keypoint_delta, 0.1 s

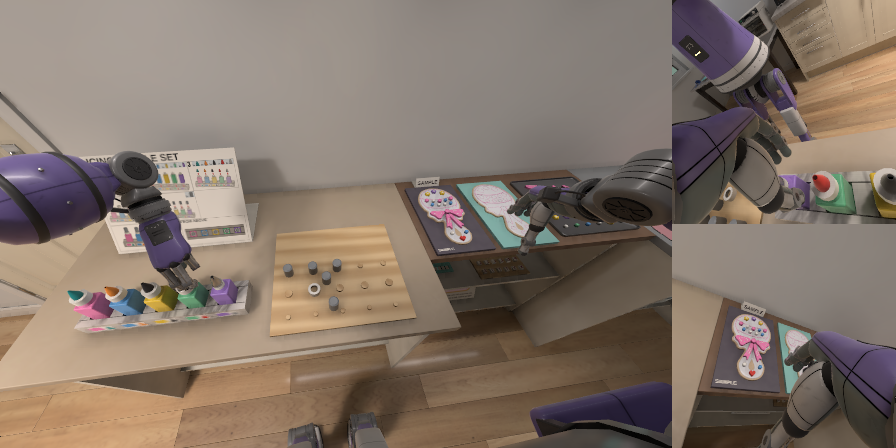R 394 367 312, 0 100 0, 34 0 94, 96, tips 15 -12 123, 21 106 124, 4 106 125, -13 107 122. L -331 441 244, -1 100 1, -57 -1 82, 42, tips 17 -18 125, 24 -75 126, 6 -75 126, -10 -42 60. Base. Camera 1429, 0 75 66, 100 0 0

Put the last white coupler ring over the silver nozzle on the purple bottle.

R500500500t500500500 L538490505482500485523500515t499500500i500499500m500499500r500501505 B500500500
